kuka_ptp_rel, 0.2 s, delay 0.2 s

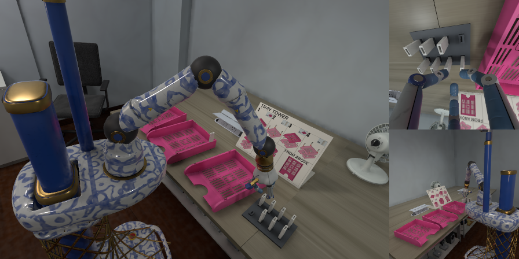R joints 23 44 -9 97 24 23 -118, 563 -263 133, 29 -10 -95, 35 94 1, 26, tips 0 -21 146, 18 11 146, -18 10 146. Torso joints 573. Base. Camera -28 -651 822, 41 72 -56, 89 -44 10

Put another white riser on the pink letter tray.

PTP_REL {A1 1.97, A2 2.39, A3 0.81, A4 -2.65, A5 -0.09, A6 2.18, A7 -2.59}
GRIP(25.9)
